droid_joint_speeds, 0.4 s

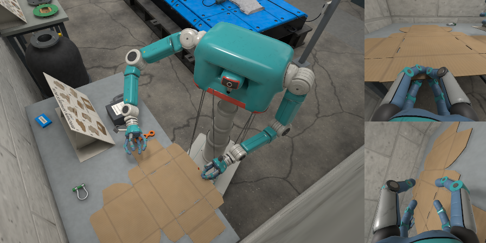R joints 35 57 -58 86 9 14 -107, 574 -242 950, 69 69 -22, -39 8 -92, 56, tips 0 -34 123, 34 0 123, 0 35 123, -34 0 123. L joints -2 8 -28 96 3 -14 138, 474 86 857, 87 -44 -23, -17 -70 69, 1, tips 0 6 122, 8 0 123, 0 -8 122, -8 0 122. Torso joints 528. Base. Camera 965 198 1953, -53 -28 -80, -52 85 5

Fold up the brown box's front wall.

[0.00, 0.00, 0.00, 0.00, 0.00, 0.00, 0.00, 0.56, 0.000, 0.000, 0.000, 0.000, 0.000, 0.000, 0.000, 0.000, 0.000, 0.000, 0.000, 0.000, -0.21, 0.46, -0.16, 0.33, 0.03, 0.12, 0.24, 1.00, 0.000, 0.000, 0.000, 0.000, 0.000, 0.000, 0.000, 0.000, 0.000, 0.000, 0.000, 0.000, -0.002, 0.000, 0.000, 0.000]
